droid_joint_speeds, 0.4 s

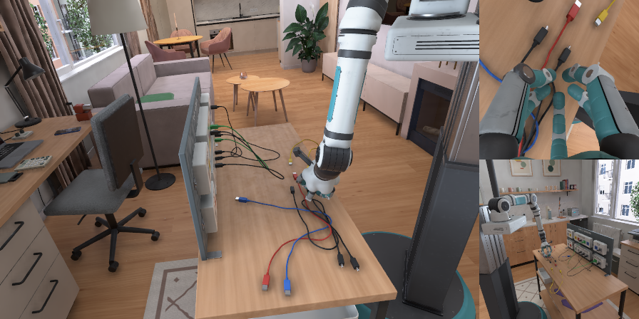R joints -69 79 89 139 -47 95, 306 318 859, 31 -53 -79, -94 -27 -19, 25, tips 0 -20 147, 19 -6 147, 12 17 146, -12 16 147, -20 -7 146. Torso joints 943. Base. Camera 108 1088 1410, 45 -75 -48, -88 -47 -9

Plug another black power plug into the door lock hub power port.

[0.14, 0.08, 0.02, -0.15, 0.09, 0.08, 0.84, 0.000, 0.000, 0.000, 0.000, 0.000, 0.000, 0.000, 0.000, 0.000, 0.000, 0.000, 0.000, 0.000, 0.000, 0.000, 0.000, 0.000, 0.000, 0.000]
